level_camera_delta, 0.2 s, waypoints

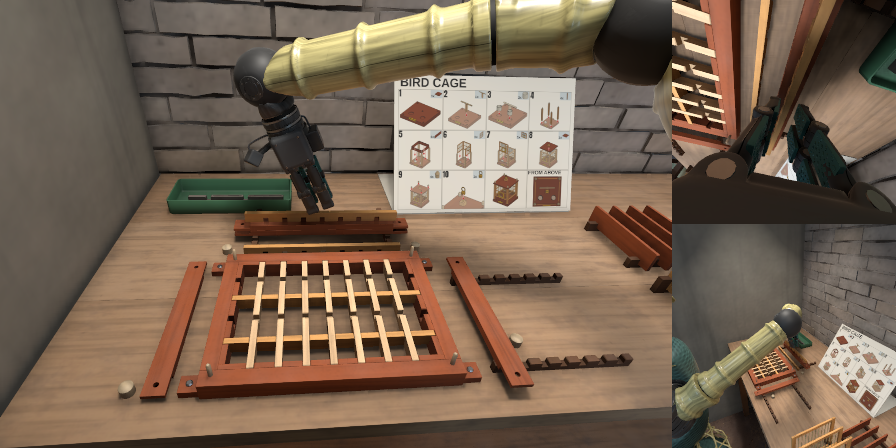R -20 359 606, 38 93 3, -8 -1 100, 22. Camera 450, 2 57 82, 100 -4 0

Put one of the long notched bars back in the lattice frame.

R500501500500500500500
